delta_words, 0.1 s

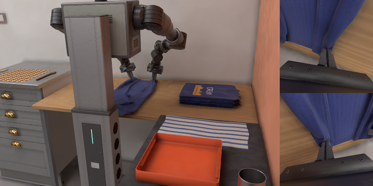R 84 592 2009, -10 93 36, -94 -21 27, 3. L -84 597 2079, 30 92 24, -92 21 34, 4. Base. Camera 628, -1 33 94, 100 4 0

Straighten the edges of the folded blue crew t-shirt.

R right 9 down 4 near 2 tipright 2 close 3 L right 0 open 2 B500500500
